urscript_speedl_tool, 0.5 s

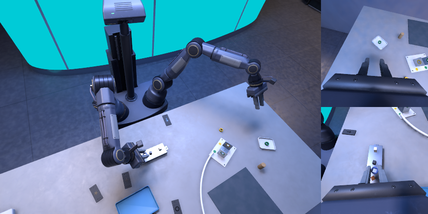R -20 884 332, 54 76 36, 56 -1 -83, 21. L 598 789 588, 38 76 -52, -80 0 -60, 31. Base. Camera 955, 5 82 57, 100 -7 0

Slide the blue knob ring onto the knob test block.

speedl(in_tool([0.018, 0.000, 0.025, 0.00, 0.00, 0.00]), a=5) # right
rq_move(255) # right
speedl(in_tool([0.000, 0.000, 0.000, 0.00, 0.00, 0.00]), a=5) # left
rq_move(184) # left
set_base([0.000, 0.000, 0.000])
